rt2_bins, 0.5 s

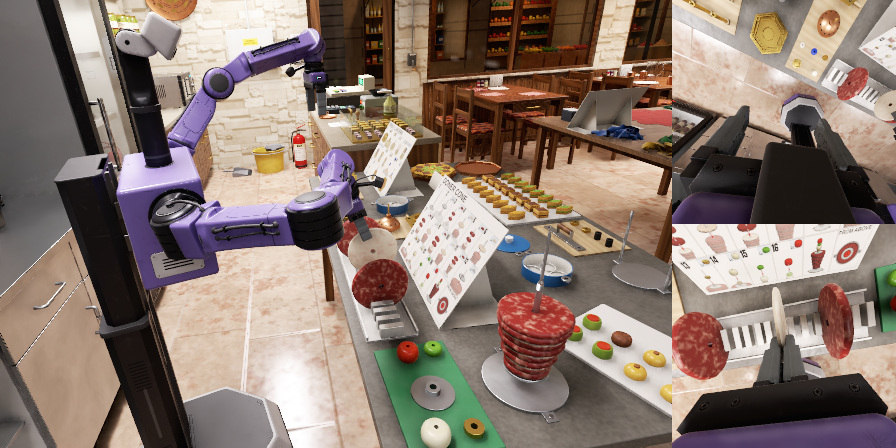R 525 -151 189, 33 -8 -94, -26 -97 0, 8. L 577 318 457, 0 0 -100, 0 -100 0, 94. Base. Camera 85 -1065 693, 33 85 -42, 92 -39 -6

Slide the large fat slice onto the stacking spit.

0 137 104 204 103 127 140 255 128 128 128 128 128 128 0 128 128 128
